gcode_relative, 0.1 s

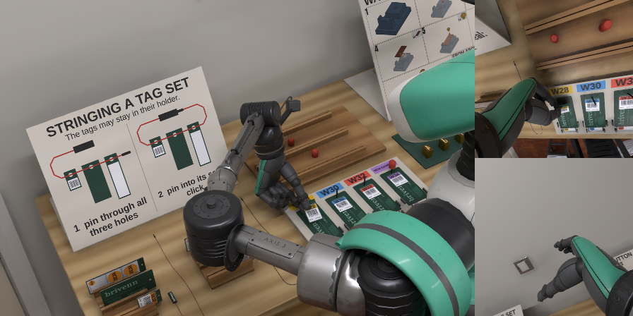R 457 -237 1324, 80 49 -34, 59 -75 31, 96, tips 15 -12 123, 21 106 124, 4 106 125, -13 107 122, -28 104 102. L 402 -1 888, -82 -5 -57, -56 -16 81, 0, tips 15 -37 125, 17 -52 126, 7 -45 65, -10 -42 58, -22 -41 52. Camera -266 766 1995, 54 -49 -69, -71 -70 -7

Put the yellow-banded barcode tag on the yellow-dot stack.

T2 G91 G1 X0.0 Y0.0 Z0.0 A0.0 B0.0 C0.0 S5.1
T2 M100 (thumb) 0.0 2.6 0.0
T2 M100 (index) -0.1 -3.6 -0.2
T2 M100 (middle) 0.0 0.0 2.6
T2 M100 (ring) 0.1 0.3 2.0
T2 M100 (little) 0.2 1.5 2.1
